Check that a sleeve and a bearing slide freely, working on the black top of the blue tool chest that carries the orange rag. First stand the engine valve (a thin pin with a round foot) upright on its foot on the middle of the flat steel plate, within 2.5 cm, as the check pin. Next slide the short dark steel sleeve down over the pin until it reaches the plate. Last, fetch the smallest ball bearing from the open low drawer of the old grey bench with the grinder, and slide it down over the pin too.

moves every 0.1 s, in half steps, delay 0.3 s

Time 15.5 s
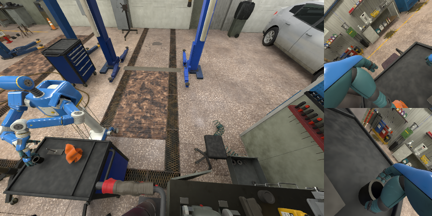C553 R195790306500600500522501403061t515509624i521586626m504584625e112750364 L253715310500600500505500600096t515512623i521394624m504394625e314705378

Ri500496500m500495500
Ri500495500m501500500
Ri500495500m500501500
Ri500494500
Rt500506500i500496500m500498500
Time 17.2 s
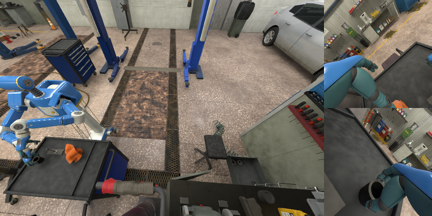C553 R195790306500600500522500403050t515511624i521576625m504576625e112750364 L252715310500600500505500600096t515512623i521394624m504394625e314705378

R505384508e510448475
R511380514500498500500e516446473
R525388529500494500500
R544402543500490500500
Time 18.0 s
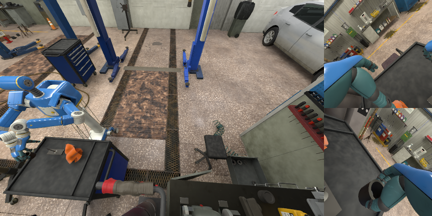C553 R200758310500600500526500403050t515511624i521576625m504576625e117736356 L252715310500600500505500600096t515512623i521394624m504394625e314705378

R552510550499492498500
R533512534
R513506518502498499500
R501500509
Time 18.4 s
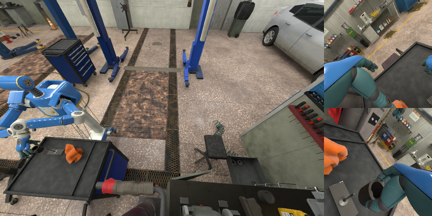C553 R214754322500600500534500406050t515511624i521576625m504576625e128734353 L253715310500600500505500600096t515512623i521394624m504394625e314705378

hold
hold
hold
R499508503
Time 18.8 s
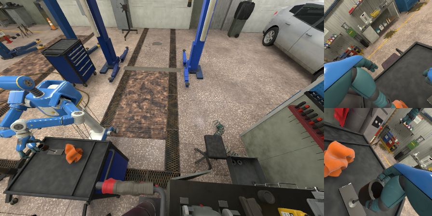C553 R221757327500600500537500407050t515511624i521576625m504576625e131735353 L253715310500600500505500600096t515512623i521394624m504394625e314705378

R498524501
R498546501
R496558500e493536511
R497568502e492542514
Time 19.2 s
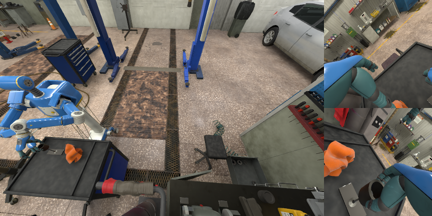C553 R221758327500600500537500407050t515511624i521576625m504576625e131736353 L252715310500600500505500600096t515512623i521394624m504394625e314705378

R497572502e493542516
R498568504
R498566504
R498550504
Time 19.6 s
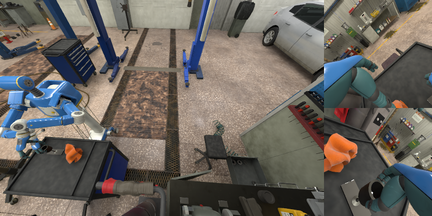C553 R221770327500600500537500407050t515511624i521576625m504576625e130742356 L253715310500600500505500600096t515512623i521394624m504394625e314705378

R498534504
R498522504
R497518502t502524496i499484496m501491498
Rt501508499i500494499m500497499
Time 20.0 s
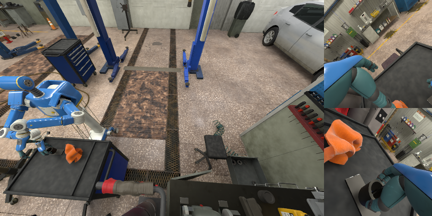C553 R221783327500600500537500407050t515511624i521576625m504576625e128748358 L253715310500600500505500600096t515512623i521394624m504394625e314705378

R498500504t500499500i500501500m500501500
Rt500497500i500503500m500503500
Rt500496500i500505500m500505500
Rt500490500i500515500m500515500
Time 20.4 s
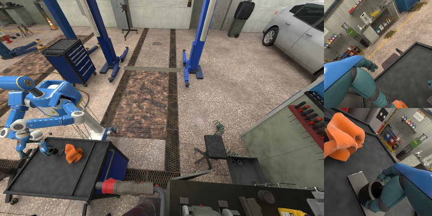C553 R221788327500600500537500407051t515510624i521576625m504576625e128750359 L253715310500600500505500600096t515512623i521394624m504394625e314705378

Rt500494500i500512500m500512500
Rt500498500
Ri500501500
hold
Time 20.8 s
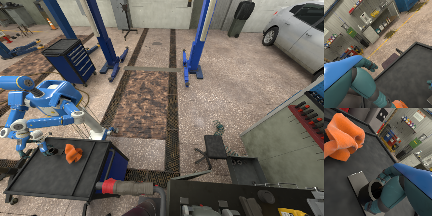C553 R221788327500600500537500407063t515505624i522583626m504583625e128750359 L253715310500600500505500600096t515512623i521394624m504394625e314705378

Rt500501500
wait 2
R497482502 L507500515500496500500
R497460502e506488494 L520502528500492500500
R499428503e509474487 L540506548500486500500
R500406504e514460482 L556506567500482500500
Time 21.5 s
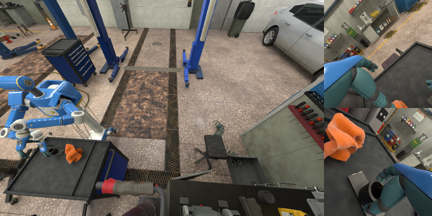C553 R221788327500600500537500407073t515503624i521590626m504591625e128750359 L253715311500600500505500600096t515512623i521394624m504394625e314705378

R498388504e514448477 L572510580500476500500
R493386504500502500500t500499500i500501500e512444478 L574510584500474500500
R473408498500506500500e493456485 L567510576500476500500
R450438489500510500500e473472495 L550508565501482497500
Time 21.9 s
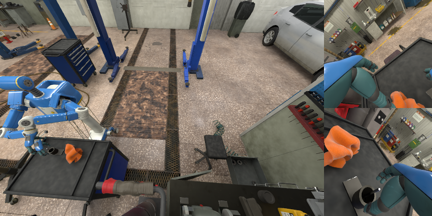C553 R221773327500600500537500407073t515503624i521590626m504591625e129745357 L261717320500600500495500600096t515512623i521394624m504394625e320703389

R430460482500512500500e459484502 L544508560501482497500e458368651
R410470476500516500500e444490509 L546506563502480499500e439382647
R390480472500520500500e430496516 L553506566500478500500e439422633
R384484469500522500500e424498522 L548504557500482500500
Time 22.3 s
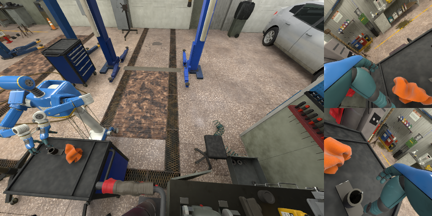C553 R216757325500600500533500406074t515502624i522591626m504591625e127737354 L275720334500600500480500598096t515512623i521394624m504394625e324687418

R384488469500522500500e423496527 L535502542500488500500
R388488469501522502500e428494528 L520500521500494500500
R390488467499522503500e426492532
R387488470501524502500e428494536
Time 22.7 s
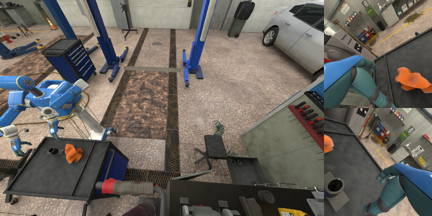C553 R194754320501600500520500402074t515502624i522591626m504591625e114736357 L284722345500600500467500594096t515512623i521394624m504394625e313670443

R383486474500524500500e428490540 L500498500
R382488484500524500500e432494545
R380488493498524501500e432492550
R378490501498524501500e433494556
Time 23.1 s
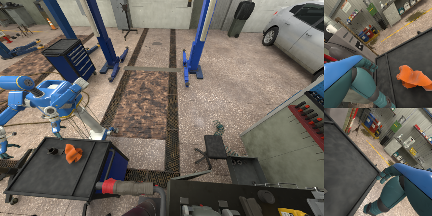C553 R172752313500600500505500400074t515502624i522591626m504591625e099734364 L287722346500600500466500594096t515512623i521394624m504394625e311668447

R378492505500524500500
R380494512500524500500
R383494517500524500500
R386494524501524502500e445486570
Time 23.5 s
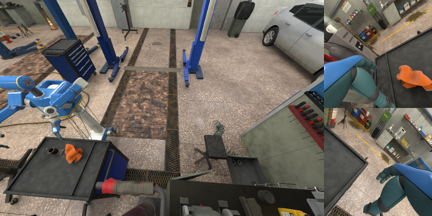C553 R148750311500600500488500401074t515502624i522591626m504591625e085733374 L286722347500600500466500594096t515512623i521394624m504394625e311668447

R387496531501524502500
R386498536501524502500
R385498539500524500500
R387496542500524500500e459466592
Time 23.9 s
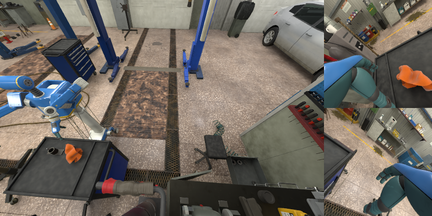C553 R125749315500600500472500404074t515502624i522591626m504591625e072730388 L286722346500600500466500594096t515512623i521394624m504394625e311668447

R390496547498524501500e465464595
R393498555500526500500e472452598
R396500563500526500500e479440603
R405496567500526500500e486460598
